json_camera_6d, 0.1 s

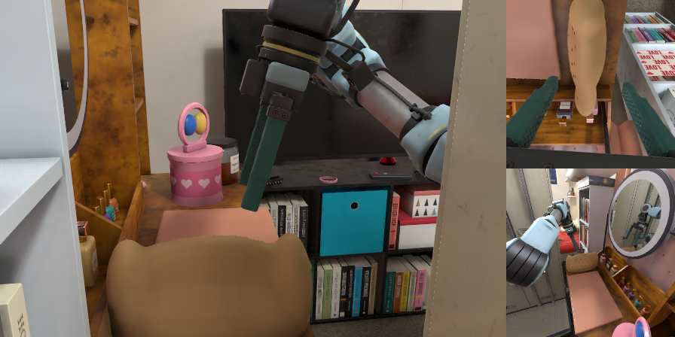R -4 20 507, -29 93 22, 6 24 -97, 80. Camera 353, 0 -96 -28
{"arm": {"position": [-0.004, 0.020, 0.507], "rotation": [0.956, 0.266, 0.125, 0.059, 0.242, -0.968], "gripper": 0.080}}

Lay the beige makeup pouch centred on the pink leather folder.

{"arm": {"position": [-0.004, 0.019, 0.509], "rotation": [0.953, 0.269, 0.140, 0.066, 0.267, -0.961], "gripper": 0.080}}
